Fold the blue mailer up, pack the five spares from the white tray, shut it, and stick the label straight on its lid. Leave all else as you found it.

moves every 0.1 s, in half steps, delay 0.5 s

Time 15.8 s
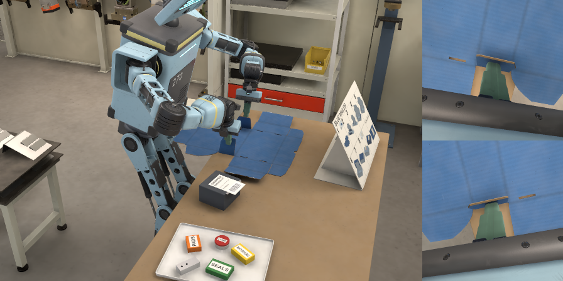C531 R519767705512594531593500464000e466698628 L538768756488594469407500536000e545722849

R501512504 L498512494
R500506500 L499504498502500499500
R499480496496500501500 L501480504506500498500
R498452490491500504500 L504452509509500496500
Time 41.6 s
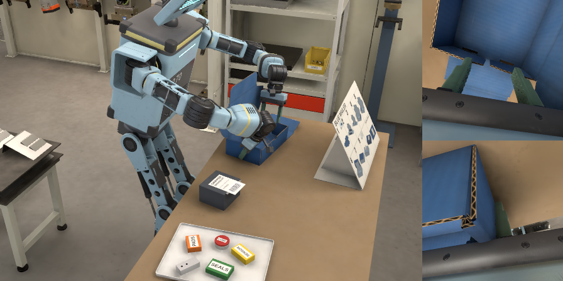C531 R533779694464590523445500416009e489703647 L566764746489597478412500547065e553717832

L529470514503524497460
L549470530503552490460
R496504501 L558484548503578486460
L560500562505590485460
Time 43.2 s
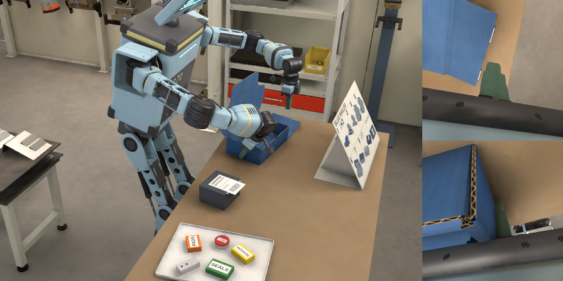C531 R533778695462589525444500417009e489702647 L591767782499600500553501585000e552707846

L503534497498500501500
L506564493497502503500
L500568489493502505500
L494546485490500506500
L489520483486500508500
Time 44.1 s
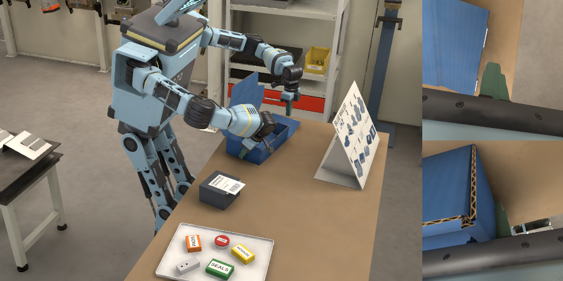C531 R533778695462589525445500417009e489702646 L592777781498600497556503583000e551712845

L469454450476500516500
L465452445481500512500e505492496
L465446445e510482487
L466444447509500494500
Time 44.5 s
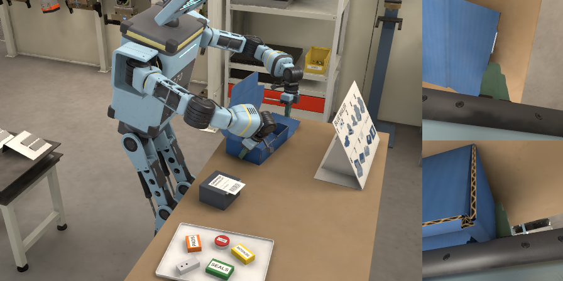C531 R533778695462589525445500417009e489702646 L589778777491599487555516582000e550713846

L466446449523500487522
L472454457529500482500
L477460464527500482540
L478468466524500484529
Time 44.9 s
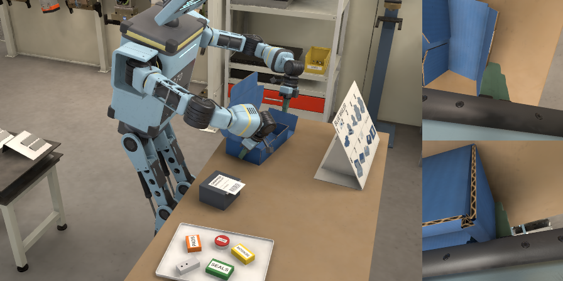C531 R533778695462589525445500417009e489702646 L583767769482595473553532579000e550712847

L474478463521500487539
L471492456512500493500
L468508453
L470520452505500507500
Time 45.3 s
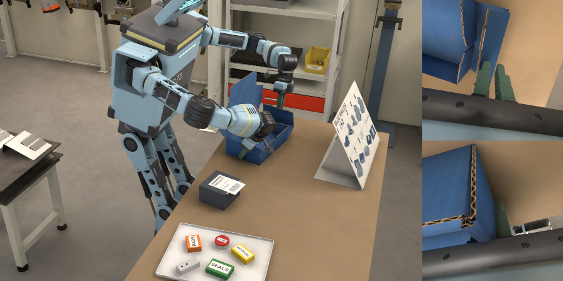C531 R533778695462589525445500417009e489702647 L577756758491598486555517582017e555706838

L471530456510502515504
L475546465513502521500
L480560476517500526500
L485568489518500529500
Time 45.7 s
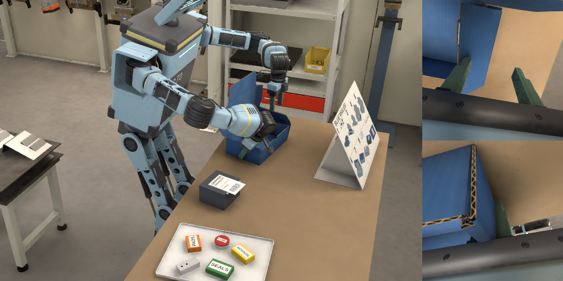C531 R533778695462589525445500417009e489702647 L571751750500600500556500583070e557702826

L491568499519500531494
L498564512518500529500
L502556516517500526478
L506544519514500518500
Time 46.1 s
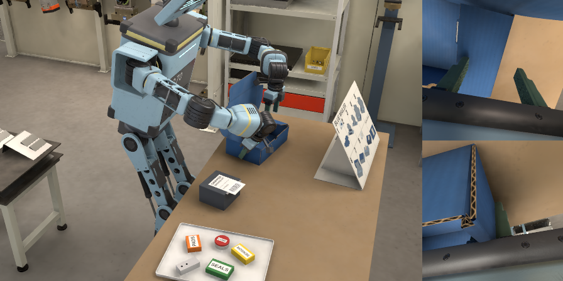C531 R533778695462589525445500417009e489702647 L565757741491599506556500583073e557705813

L507530519508500510482
L507516517503500503500
L507506512502500499479
L509502511
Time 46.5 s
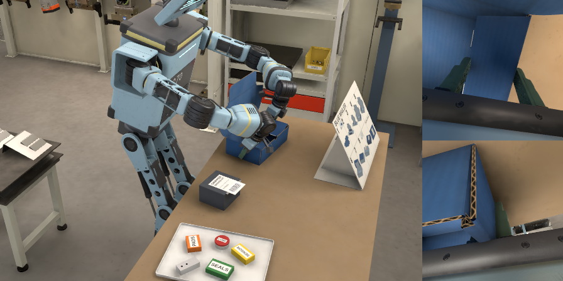C531 R533778695463589525445500417009e489702647 L563771741470593520556501583068e553712801

L509500511500500500490
L507500508500500500490
L507500508500500500490
L506500509500498500490
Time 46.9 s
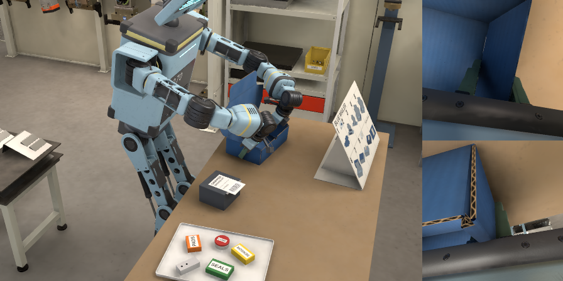C531 R533778695462589525445500417009e490702647 L564777744461588526556501583037e551715797

L504500505500498500491
L503498503502500499492
L503498501502500499494
L503498501500500500494
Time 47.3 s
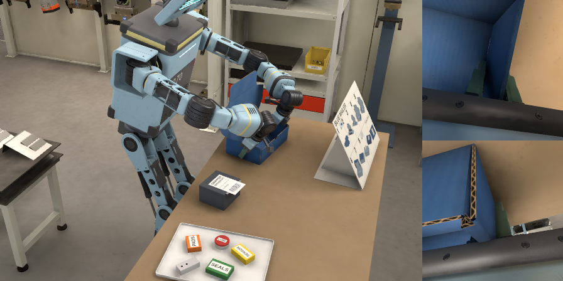C531 R533778695462589525445500417009e490702647 L565777745461588526556500583020e551715798

L502500499500500500495
hold
L500500500500500500504
L500510500e502498499
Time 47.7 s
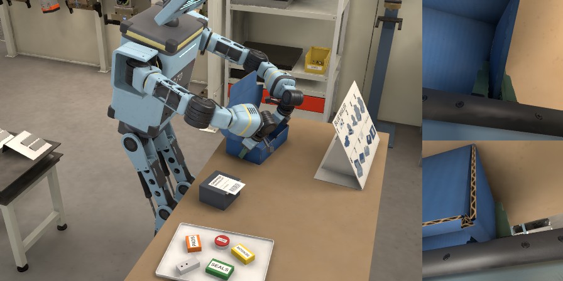C531 R533778695462589525445500417009e489702647 L565778746461588526556500583012e551715798

L502524499
L502534499
L500542500
L500542500
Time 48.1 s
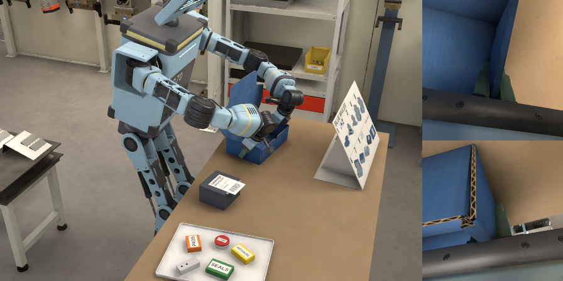C531 R533778695462589525445500417009e489702647 L566777746461588526556500583009e551715798

L499540503
L495536504
L495534504
L495522504
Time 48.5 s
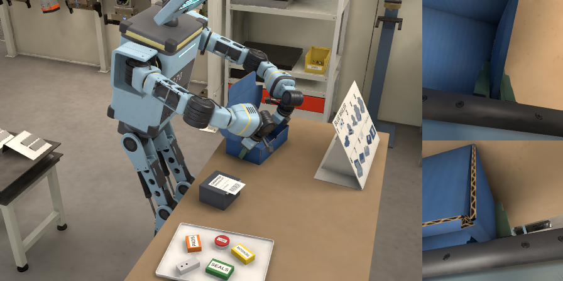C531 R533778695464590524445500417009e489702647 L566779746462589526556500583009e551714798

L495506504
L493502505
hold
hold
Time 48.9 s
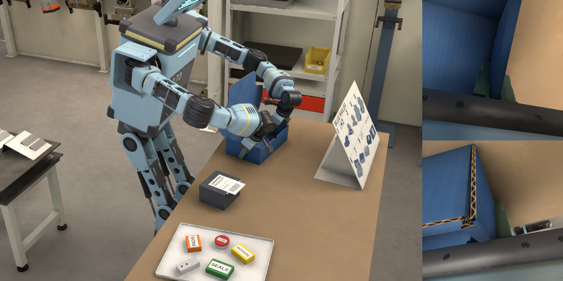C531 R533778695464590525444500417009e489702647 L566780746465591524557500582009e551715799

hold
R499492498 L497492503505500507490
R499480498 L497480503
R501480497 L499480503
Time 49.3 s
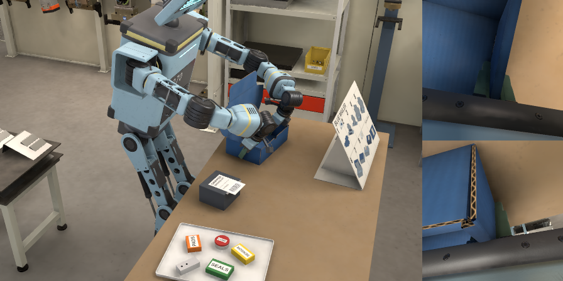C531 R533778695462589525444500417009e489702646 L566780746464590525557500582009e552715799

hold
L497502503501500502500
hold
hold
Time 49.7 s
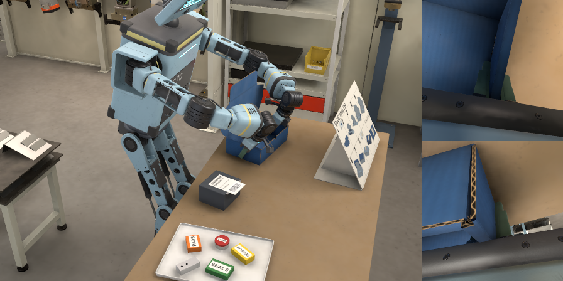C531 R533777695461588526445500417009e489702647 L566779746462589525556500583009e552715799

hold
hold
B501497501
B502492502
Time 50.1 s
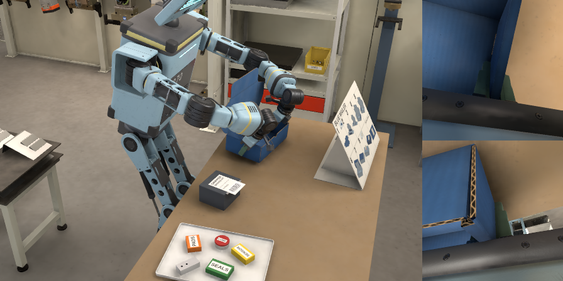C531 R533775695460588526445500417009e489701646 L566776746462589526556500583009e552714799

R500502496 B504486503
B505480503
L499502498 B507475504
B508471506
B509469507
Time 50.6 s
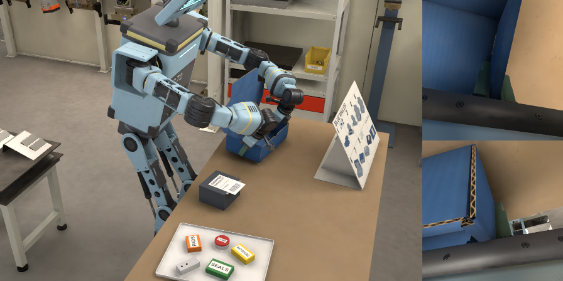C531 R533774695460588526445500416009e489701646 L566776746462589525556500583009e552714799

B509466507
B510465507
B510464507
B510465507
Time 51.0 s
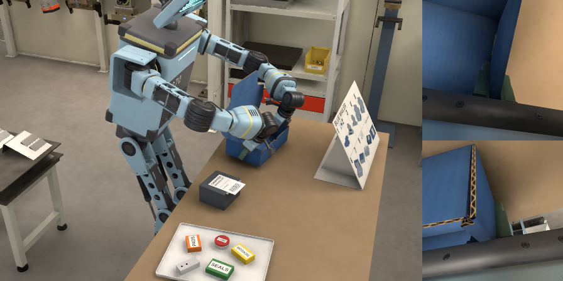C531 R532774686460588526446500416009e490701638 L565776737461589525555500584009e551714791

B510466506
B509469506
B507473506
B506477505
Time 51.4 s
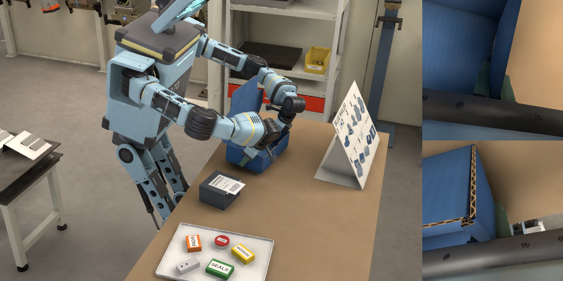C531 R532774673460588525448500415009e491701624 L564776725461589524553500585009e548714779

B505481503
B504487502
B502493502
hold
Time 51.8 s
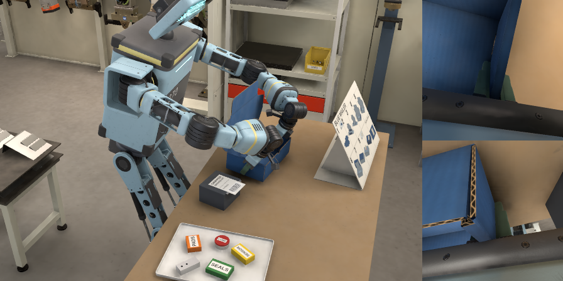C531 R533775659459588524449500414009e492701610 L563776712460589524551500586009e547714765

hold
hold
hold
hold
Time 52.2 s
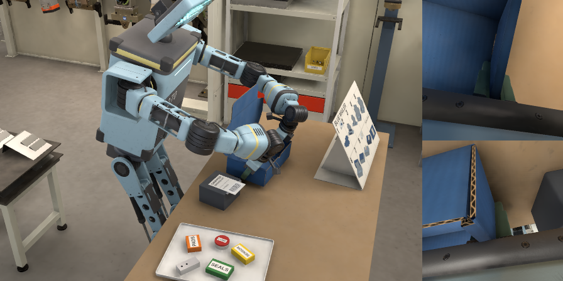C531 R533775653459588524450500413009e493701602 L563776705460589523551500586009e546714758

R484498502500490500500 L464500512500490500500
R469498508500480500500 L429498527500478500500
R462500513500474500500 L414500533500474500500
R463504510500476500500 L416504527501476502500
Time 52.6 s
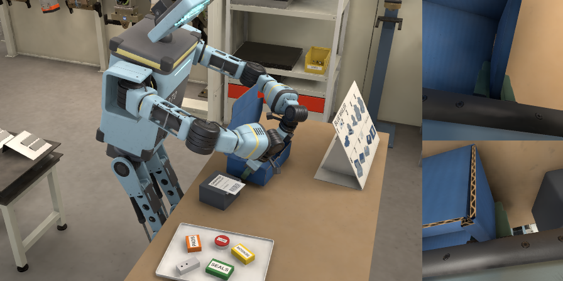C531 R533775653459588523450500413009e493701602 L563776706460589523550500586009e545714758

R473514507500482500500 L440516516499484503500
R484522504 L466522507499492503500
R493516503500496500500 L486516503
L494508500501498502500
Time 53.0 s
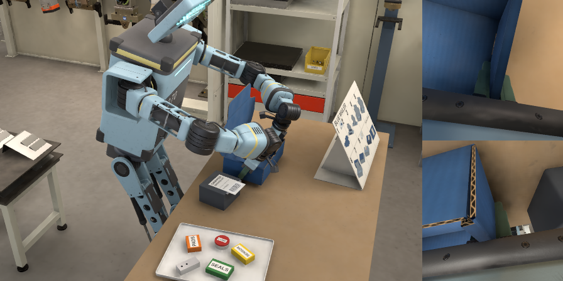C531 R529775654457588519459500409009e492701601 L553776710459589519541500591009e546717766

Le502498499
hold
hold
R498504501501498504519 L496506500500498506519
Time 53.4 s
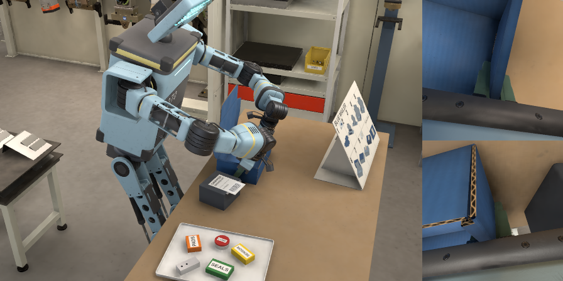C531 R524777655456588514468500405009e492702601 L543779713458589515532500595009e544721778

hold
hold
L498506501501500504500
R498498501 L498500501
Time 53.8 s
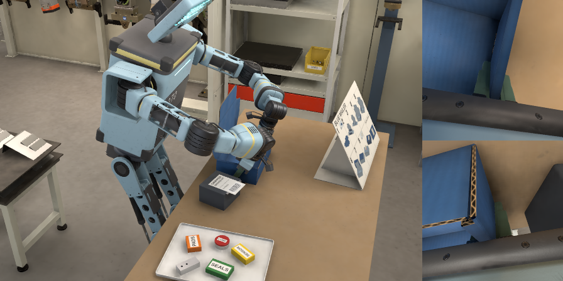C531 R524778655456589514468500405009e492702601 L543779713458590514532500595009e544721778

R500464500 L504472499
R499426498 L510438498
R500396485501500497500 L515404500e521440504
R495394467500498496540 L516392509499494503512e524420516
R491418435498498494540 L518398529497460508500e509434561
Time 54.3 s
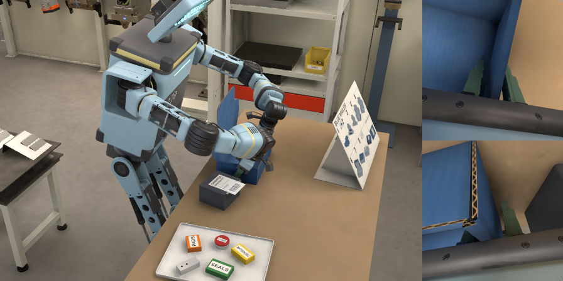C531 R524778655456589514469500405028e492702601 L542779713457589514532500595028e544721778

R487452408497498493540 L518414551493424516500e488466608
R482488386496496491529 L519426568489406520500e467482638
R480510375497496488500 L514430572489404520500e448482648
R477522367497496488500 L500432569489404522500e431478649
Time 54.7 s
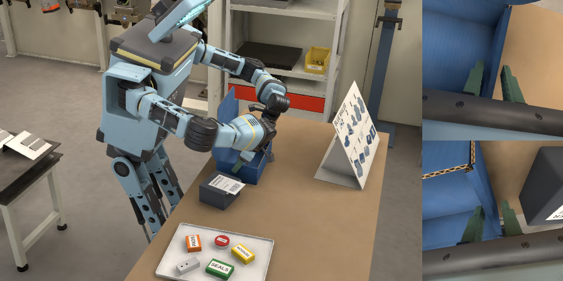C531 R523764654456589514469500405028e491695597 L544768713456589514532500595028e547715779

R477524367496496489500 L480434564489406522500e413472643
R477524369495496487500 L454442551490406519500e394466638
R480522370497496486500 L432450536490410517500e381456621
R478526371496496489500 L424466520491432516500e396458589
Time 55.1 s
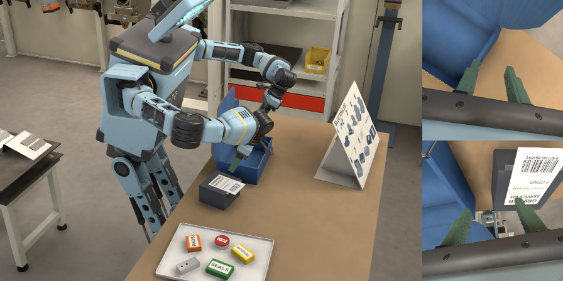C531 R521753636461591512471500404076e479687586 L548748722448585488486506599040e545705799

R479524368495496487500 L433476510494456511500
R481526367495496487500 L462490502498480505500
R480524370496496489500
R485520392496496491500e474500493
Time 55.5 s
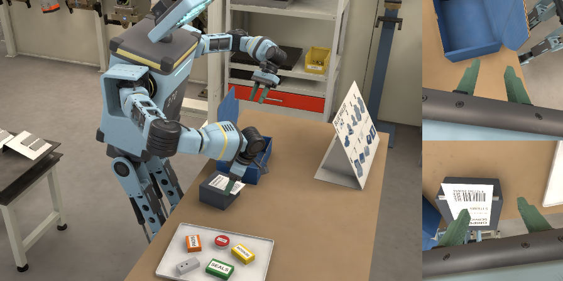C531 R516757607470595509474501403076e461687576 L544734736461576447423505564040e527698831

R488514416498498494500
R494506453
hold
hold
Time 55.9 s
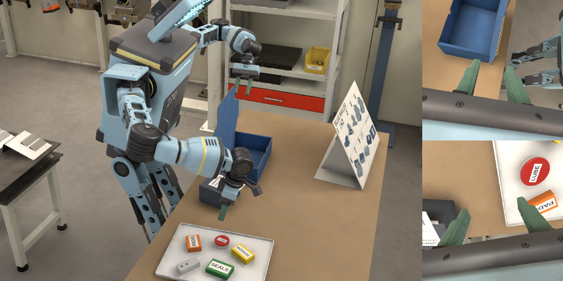C531 R511762579479598505477500403076e448689572 L531728739478571433405500531040e510691845

R501500502
hold
L498500501
hold
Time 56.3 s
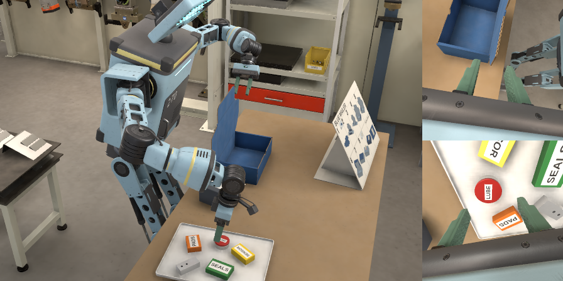C531 R508765561483598504479500402076e444690571 L531728739478571433405500532040e510691845

R499500503
hold
hold
hold
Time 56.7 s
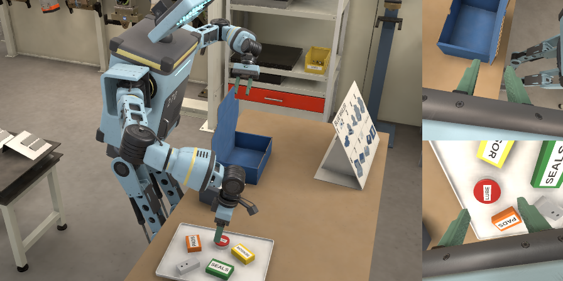C531 R508765561483598504479500402076e444690571 L531728739477571433405500532040e510691845

R508522503
R513546506
R509556507
R505552502
R502538499
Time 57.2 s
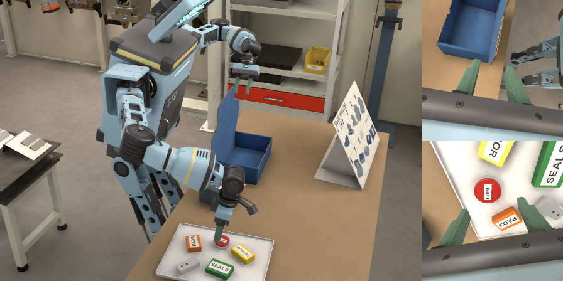C531 R508765561483598504479500402076e444689571 L531728739477571433405500532040e510691845

R500522500
hold
R500502500
R500500500500500500460
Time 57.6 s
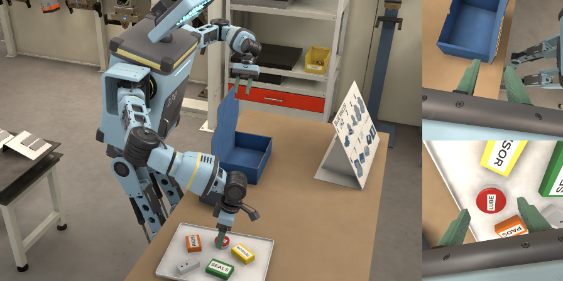C531 R510773562483598504479500402076e448692572 L531728739477571433405500532040e510691845

R500500500500500500460
R500500500500500500460
R500500500500500500460
R500500500500500500460
